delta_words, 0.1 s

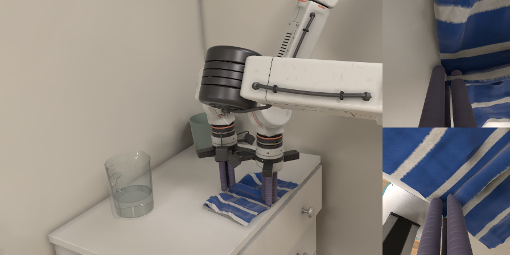R 149 570 1036, -4 100 4, -73 -5 68, 10. L 52 570 1130, 2 100 -2, 73 -3 -69, 11. Camera 1383, -3 32 95, 100 10 0

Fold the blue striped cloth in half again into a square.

R left 1 up 2 tipaway 1 close 5 L right 1 up 1 near 2 tipnear 1 tipright 1 close 5
